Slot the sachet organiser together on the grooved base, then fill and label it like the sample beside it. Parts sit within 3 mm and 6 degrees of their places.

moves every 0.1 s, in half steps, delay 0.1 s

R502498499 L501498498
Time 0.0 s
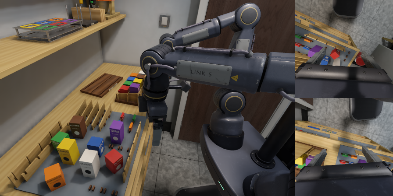C535 R522611430500600500516500401110e595525429 L507598344500600500516500401110e572529303

R502502499 L503504497
R501514498e500516500 L504514499e500516500
R503522497e500526500 L504522499e500526500
R504520499e502526499 L502520499e500526500
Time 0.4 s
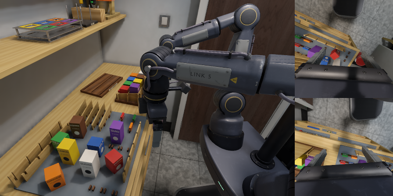C535 R522615430500600500516500401110e595528429 L507602344500600500516500401110e572532303

R502506499
hold
hold
hold
hold
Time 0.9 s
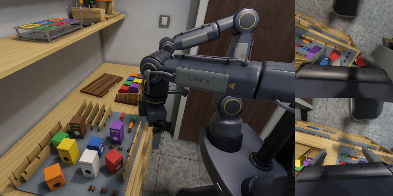C535 R522615430500600500516500401110e595529429 L507602344500600500516500401110e572533303

B500499504
B501496512
B501492523
B502488533
B502485543
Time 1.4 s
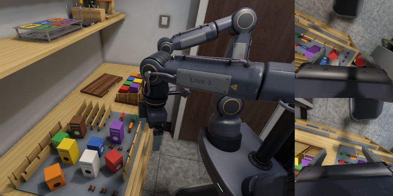C535 R518615428500600500520500402110e590529430 L506602341500600500520500402110e574533303

R502498499 B503482551
B503480559
B504477567
B505475574
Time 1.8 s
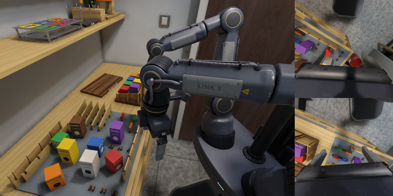C535 R505615419500600500535500406110e575529432 L507602332500600500535500406110e581533304

B505473578
B505472580
B505471584
B506471584
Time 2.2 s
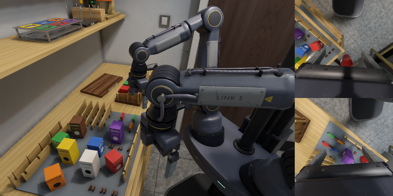C535 R489615402500600500555500417110e553529431 L511602318500600500555500417110e589533308

B506472582
B506472582
B505474577
B504475573
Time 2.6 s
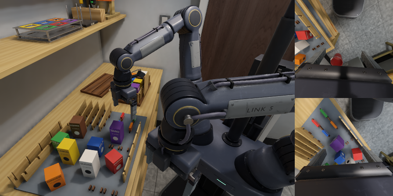C535 R476615382500600500573500432110e532529425 L517602305500600500573500432110e595533313

B504476568
B503479560
B503482553
B503485545
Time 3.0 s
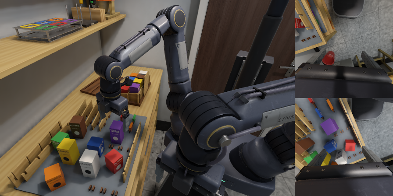C535 R470615364500600500585500447110e518529417 L525602296500600500585500447110e600533318

B502488535
B501492524
B500495514
hold
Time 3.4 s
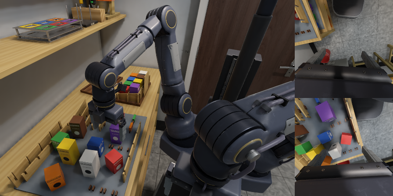C535 R468615354500600500589500455110e512529413 L529602292500600500589500455110e602533321

hold
hold
hold
R487490506504498499460
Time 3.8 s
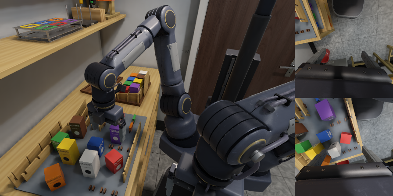C535 R468615354500600500590500455110e512529413 L530602291500600500590500455110e601533321

R468486513507496496460
R443500520511494495460
R423518527517492493460
R410528533519490493460
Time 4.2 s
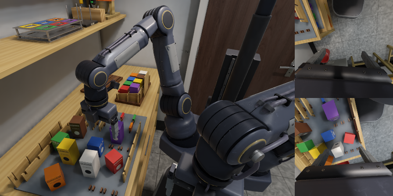C535 R460615356503600506591500458079e506530406 L529602291500600500590500455110e601533321

R402530535521488492460
R400530536523488492467
R399530534523488492500
R398530536521488494500
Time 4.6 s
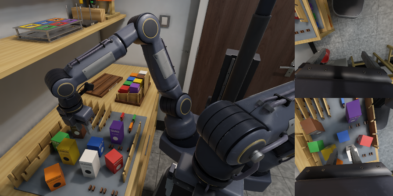C535 R439621363509597522594499466026e491537392 L529602291500600500590500455110e601533321

R399530534521488494500
R400530536522490496500
R399530534522490496500
R399528534522488496500
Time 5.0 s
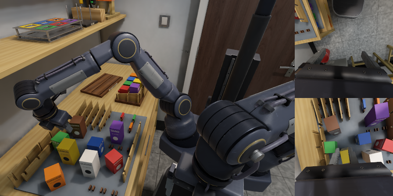C535 R417628370511592537596499473026e475550381 L529602291500600500590500455110e602533321

R399530534524488496500
R414530528520490497500
R430532523516492498500
R455530517511494501500
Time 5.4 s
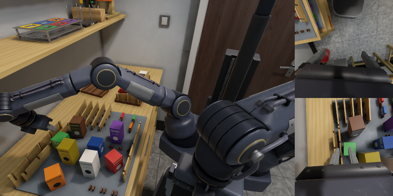C535 R397635376511585551598499480026e462572373 L529602291500600500590500455110e602533321

R475528509507496502500
R493514504502498501500
R499504502
hold
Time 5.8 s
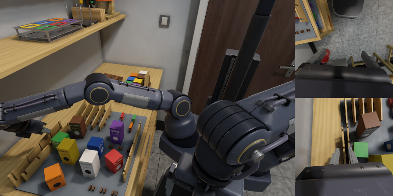C535 R392640378510583555598500483026e460578372 L529602291500600500590500455110e602533321

hold
R504498499
hold
R504506499
R504524499
R504534499
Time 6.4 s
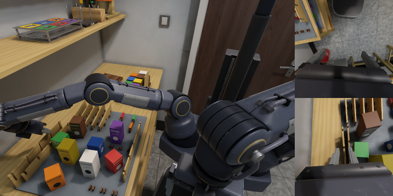C535 R392641378510583555598500483026e459579372 L529602291500600500590500455110e602533321

R502534499
R502524501500500500474
R502512501
hold
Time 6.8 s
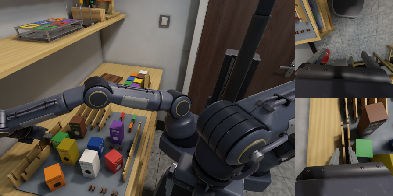C535 R392648378510583555598500483026e459581371 L529602291500600500590500455110e602533321

hold
hold
hold
hold
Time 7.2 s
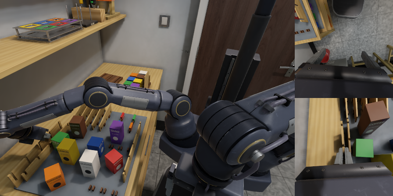C535 R392648378510583555598500483005e459581371 L529602291500600500590500455110e602533321

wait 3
R504496501
R506494500
R506494500
hold
hold
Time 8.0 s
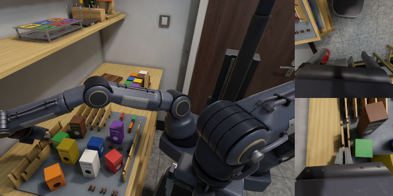C535 R393647378510583555598500483005e459580371 L529602291500600500590500455110e602533321

R502480501
R502462501
R504442501
R504436501
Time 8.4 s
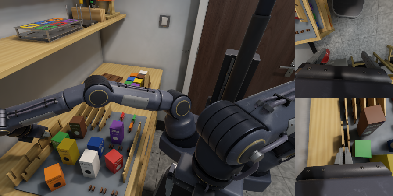C535 R393641378510583555598500483005e460578372 L529602291500600500590500455110e602533321

R504436507
R503444518
R502464539498502501500
R504488559498504501500
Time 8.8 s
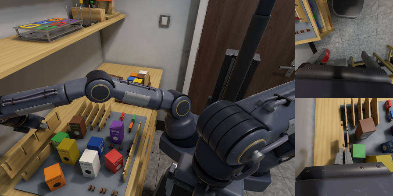C535 R393631380510583555598500483005e461573374 L529602291500600500590500455110e602533321

R504504582498506501500
R503510588498506501500
R502512582499506502500
R502512568
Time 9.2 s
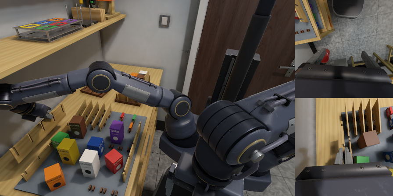C535 R393632396512584553598500479005e461569383 L529602292500600500590500455110e602533321

R504518546500502500500
R503520526500502500500
R503514510
hold
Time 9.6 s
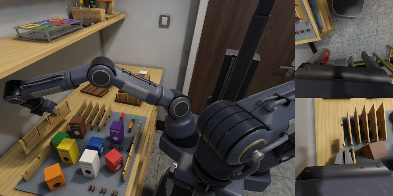C535 R393636405513584553597500477005e461569385 L529602291500600500590500455110e602533321

hold
hold
hold
B495498500
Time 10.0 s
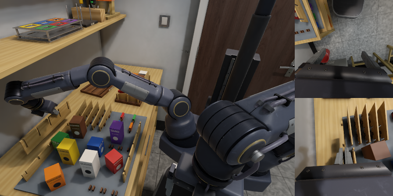C535 R393636405512584553597500477005e461569385 L529602291500600500590500455110e602533321

B485496500
B473493501
B463490500
B455487500
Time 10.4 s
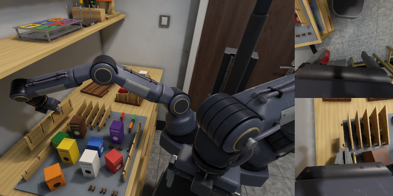C535 R395636415512584553597500477005e463568395 L532602301500600500590500456110e604533331

B447485500
B441483501
B435482500
B432481500
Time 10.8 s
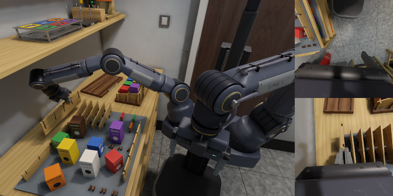C535 R399636439512584553597500477005e467569420 L536602325500600500590500456110e608533355

B432481500
B434481501
B437482500
B443484500
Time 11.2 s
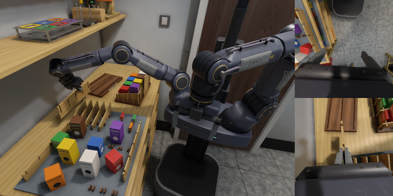C535 R405636470512584553597500477005e473569447 L542602357500600500590500456110e613533383

B449486500
B457488500
B466490500
B478494500
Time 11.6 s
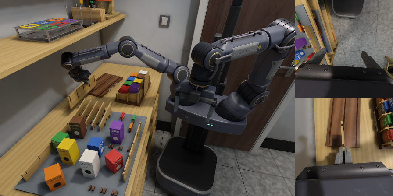C535 R408636486512584553597500477005e476569466 L545602373500600500590500456110e617533402

B489497500
hold
hold
hold
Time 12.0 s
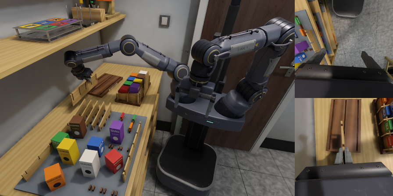C535 R408636488512584553597500477005e477569469 L545602375500600500590500456110e618533405

hold
hold
hold
hold
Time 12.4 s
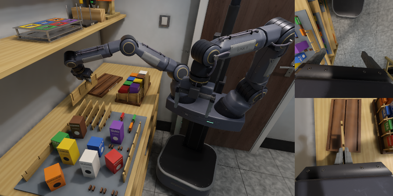C535 R408636488512584553597500477005e477569469 L545602375500600500590500456110e618533405

R502486516
R504478536500502500500
R503482565498506501500
R503496586498506501500
R503504603498506501500
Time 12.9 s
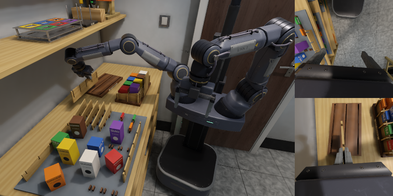C535 R408634500514584552597500474005e477567475 L545602375500600500590500456110e618533405

R504506607498506501500
R503506609499508502500
R503506609499508502500
R504506611498508501500
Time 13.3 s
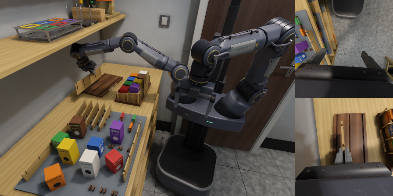C535 R408636520516585550595500470005e475570485 L545602375500600500590500456110e618533405

R503506603498506501500
R503508593498506501500
R504512576
R503520549501504502500
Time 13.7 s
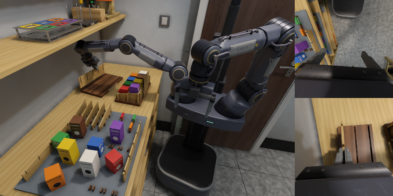C535 R408638542518586548594499465005e473578494 L545602375500600500590500456110e618533405

R502522524501502502500
R502516508
hold
hold
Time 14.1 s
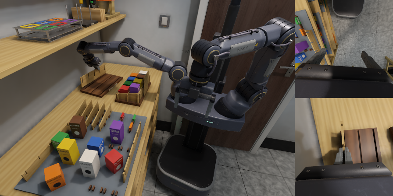C535 R408642545518586548593500464005e472580496 L545602375500600500590500456110e618533405

hold
R504500499
R504504499
R504506499
R504506501
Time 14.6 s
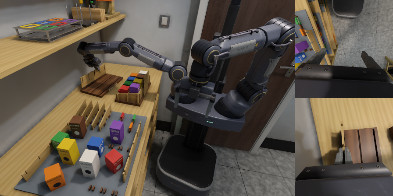C535 R408643545518586548593500464005e472580496 L545602375500600500590500456110e618533405

R504504501
R506502500
R508500500
R508500500
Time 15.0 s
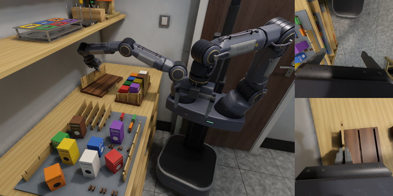C535 R409644545518586549593500464005e473579496 L545602375500600500590500456110e618533405

R507500502
R505502503501502498500
R505506505
R504506505501500498500
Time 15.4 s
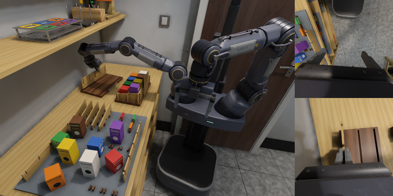C535 R409645545519585549593500464005e472580496 L545602375500600500590500456110e618533405

R503504503504500499500
hold
R502502501506500498500
R502504499
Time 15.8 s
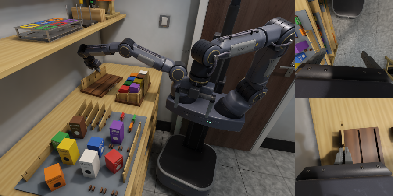C535 R409646545519584550593500464005e472581495 L545602375500600500590500456110e618533405

R502504499504500499500
hold
hold
hold
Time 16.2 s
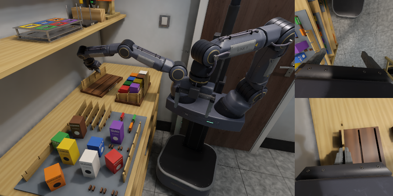C535 R409647545520583552593500464005e471582494 L545602375500600500590500456110e618533405

R504496501500500500513
hold
hold
R502498501
hold
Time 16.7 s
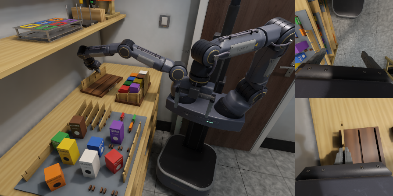C535 R409646545520583552593500464017e472582494 L545602375500600500590500456110e618533405

hold
R504484499
R504460499
R509446489500500500508
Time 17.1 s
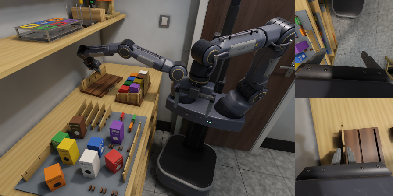C535 R409643545520583552593500464018e472581494 L545602375500600500590500456110e618533405

R517452472498498501500
R531468446494498502500
R545482421491498505500
R554492402489498505500
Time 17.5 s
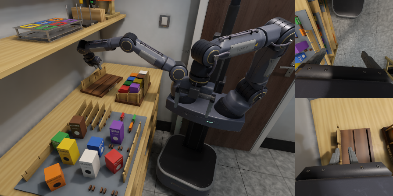C535 R414636535518585550594500465026e478566489 L545602375500600500590500456110e618533405

R558496395488496503500
R557494397490496503500
R558490395488496503500
R558482395488498503500
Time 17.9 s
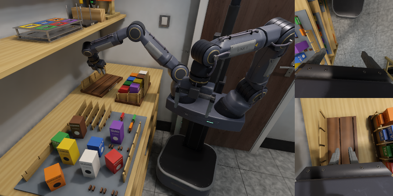C535 R426635513514589544595500468026e489551484 L545602375500600500590500456110e617533405

R559478397488498503500
R555478400488496503500
R555478400488496503500
R556480395488498503500
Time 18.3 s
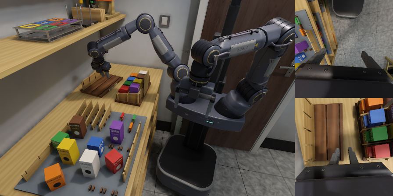C535 R437631491511592537596501471026e500541482 L545602375500600500590500456110e617533405

R558482393488498501500
R557490397488496501500
R558496395488496503500
R558500395488498503500
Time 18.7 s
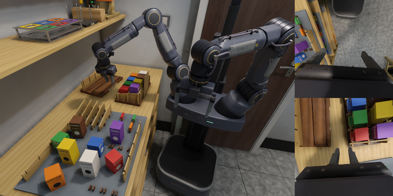C535 R450629467507596529596501473026e507536482 L545602375500600500590500456110e617533405

R558500395488498503500
R558500395488496501500
R558500395488496501500
R558502393488496503500
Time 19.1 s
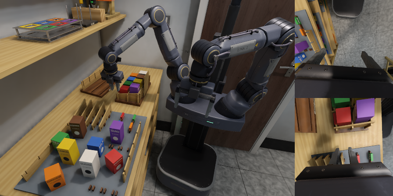C535 R462630444505598521597500475026e509535480 L545602375500600500590500456110e617533405

R558502393488496503500
R557502397488496503500
R559500397488496501500
R560500394488496501500
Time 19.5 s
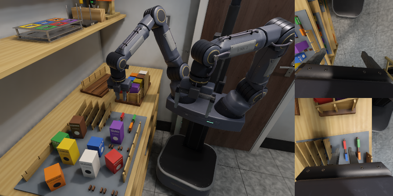C535 R472630425503599514598500478026e509535474 L545602375500600500590500456110e617533405

R558500395488498501500e488510464
R558502393486498504500e487512460
R558502395486496504500
R556502402488496503500
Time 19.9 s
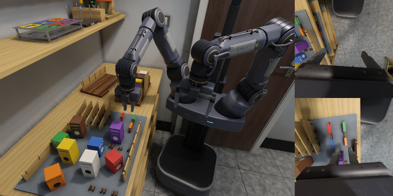C535 R486631401501600505598500481026e507537466 L545602375500600500590500456110e617533405

R548502412490496501500
R537508432492498500500
R524516458494498502500
R515518479
